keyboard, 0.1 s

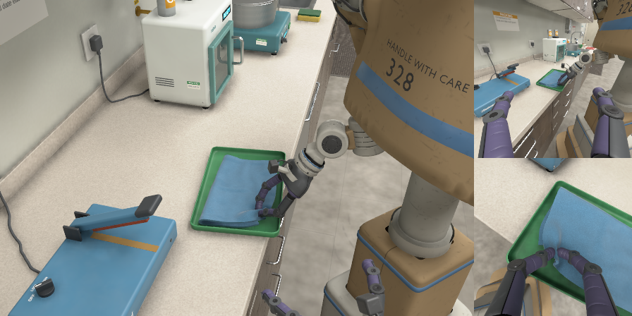R 54 745 768, -59 80 -8, -28 -12 95, 1, tips 0 -4 144, 0 14 146. L 112 524 401, -27 20 94, 96 -7 29, 126, tips 0 75 146, 0 -74 147. Camera 765, 0 61 79, 100 0 0

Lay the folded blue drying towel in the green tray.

R> d1 s1 z27 thumb 0 -12 1 index 0 14 2
